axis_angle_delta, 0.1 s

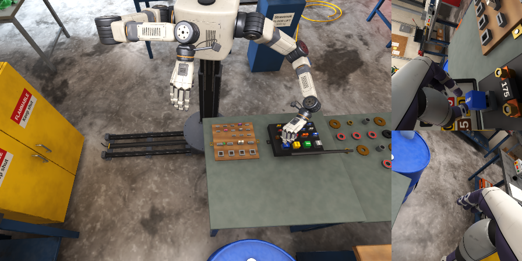R 521 19 1381, 0 0 -100, 100 0 0, 96, tips 15 -12 123, 21 106 124, 4 106 125, -13 107 122, -28 104 102. L 421 512 990, 54 15 -83, -51 84 -17, 4, tips 15 -33 124, 16 -60 126, 6 -44 74, -10 -40 66, -21 -39 59. Base. Camera 1023 181 2019, -48 -14 -86, -21 98 -4

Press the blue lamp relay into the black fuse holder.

right position: 0.0 0.0 0.0
left position: 0.0 0.0 0.3; rotation: -0.56 0.28 0.78 15.5; gripper: 0.1; thumb: 0.0 -0.2 0.0; index: 0.1 0.4 -0.1; middle: 0.0 0.0 0.1; ring: 0.0 0.0 0.0; little: 0.0 0.0 0.0
base: 0.0 0.0 0.0
